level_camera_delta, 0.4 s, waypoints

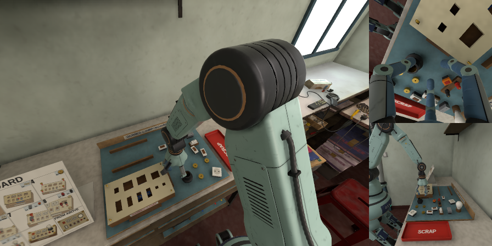R -36 634 340, 0 100 0, -52 0 85, 56, tips 0 -43 147, 28 16 147, -28 17 147. Base. Camera 732, 0 70 71, 100 0 0

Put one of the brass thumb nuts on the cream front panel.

R545510525500505500476t500516500i491495499m510494499 B500500500
